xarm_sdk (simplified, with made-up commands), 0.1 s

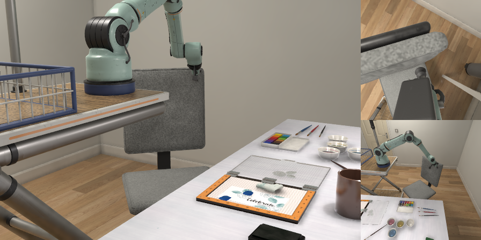R 1018 33 914, 56 24 -79, 61 -77 20, 40. Camera -768 -982 1193, 83 51 -23, 53 -85 0
arm.set_servo_cartesian([1018.4, 33.2, 913.7, 166.1, -35.3, 46.2])
arm.set_gripper_position(850)

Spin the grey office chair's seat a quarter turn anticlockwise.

arm.set_servo_cartesian([1011.5, 74.6, 913.4, 167.6, -35.6, 49.9])
